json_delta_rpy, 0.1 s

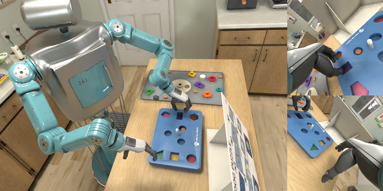R 542 -74 162, 0 0 -100, 70 71 0, 96, tips 15 -12 123, 21 106 124, 4 106 125. L 451 280 79, 0 0 -100, -82 -58 0, 31, tips 15 -23 124, 24 -70 125, 6 -69 125. Base. Camera 931 -263 883, -60 41 -68, 66 74 -14

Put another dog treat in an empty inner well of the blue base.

{"left": {"position": {"x": -16.9, "y": 15.2, "z": 0.0}, "grip": 0.26, "thumb": {"thumb_x": 0.0, "thumb_y": -6.3, "thumb_z": -0.3}, "index": {"index_x": -0.1, "index_y": 1.9, "index_z": 0.1}, "middle": {"middle_x": -0.1, "middle_y": 1.9, "middle_z": -0.3}}}
